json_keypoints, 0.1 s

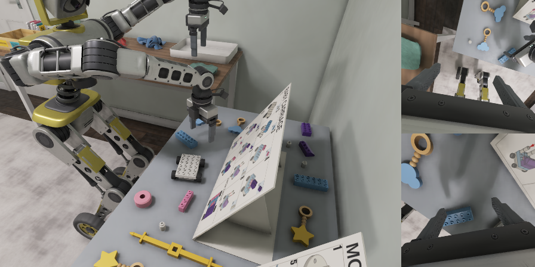R 543 -62 54, 0 0 -100, 82 -57 0, 94. L 471 148 285, 0 0 -100, 0 -100 0, 110. Base. Camera 730 -728 574, -22 76 -61, 96 28 0
{"right": {"points": [542.4, -61.5, 173.6, 495.9, -29.2, 53.5, 589.6, -94.1, 53.8]}, "left": {"points": [471.2, 148.2, 404.5, 471.2, 83.1, 284.6, 471.2, 213.1, 284.5]}, "base": [0.0, 0.0, 0.000]}

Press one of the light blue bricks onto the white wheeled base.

{"right": {"points": [514.0, -63.8, 179.6, 467.0, -32.2, 59.5, 561.8, -95.5, 59.8]}, "left": {"points": [470.8, 148.0, 404.9, 470.9, 83.0, 284.9, 470.9, 213.0, 284.8]}}
